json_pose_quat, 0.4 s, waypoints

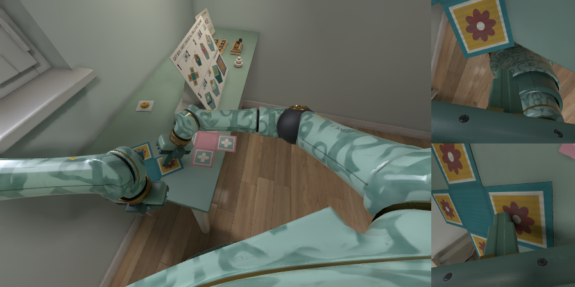R 477 63 815, -7 58 -81, 12 -80 -59, 0. L 316 101 870, 0 0 -100, -35 -94 0, 0. Base. Head -18 54. Camera 143 -23 1339, 55 -18 -81, -31 -95 0
{"right": {"position": [0.477, 0.063, 0.815], "rotation": [0.308, -0.949, -0.065, 0.014], "gripper": 0.000}, "left": {"position": [0.316, 0.101, 0.870], "rotation": [0.000, 0.984, -0.177, 0.000], "gripper": 0.000}, "base": [0.000, 0.000, 0.000], "head": [-0.319, 0.950]}

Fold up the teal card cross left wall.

{"right": {"position": [0.476, 0.063, 0.809], "rotation": [0.304, -0.951, -0.064, 0.016]}, "left": {"position": [0.314, 0.100, 0.869], "rotation": [0.001, 0.984, -0.178, -0.002]}}
